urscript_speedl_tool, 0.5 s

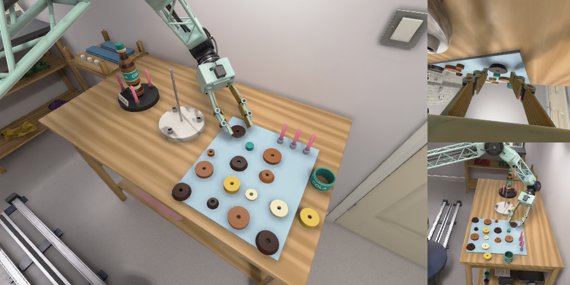R 70 524 521, 40 52 -76, 88 1 47, 70. Camera 567, -2 76 64, 100 3 0

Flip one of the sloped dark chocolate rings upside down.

speedl(in_tool([-0.029, 0.000, -0.015, -0.03, 0.15, -0.42]), a=5)
rq_move(153)
